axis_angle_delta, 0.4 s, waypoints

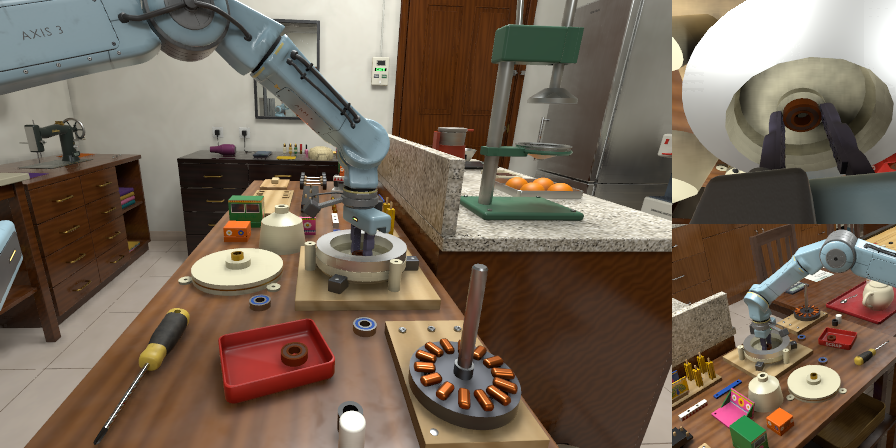R 716 -65 56, 0 1 -100, -11 -99 -1, 33. Base. Camera 323 -576 312, 53 79 -31, 84 -55 2

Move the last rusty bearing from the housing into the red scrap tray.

position: -0.1 -0.1 4.2; rotation: -1.00 0.08 0.02 0.3; gripper: 0.0
base: 0.0 0.0 0.0
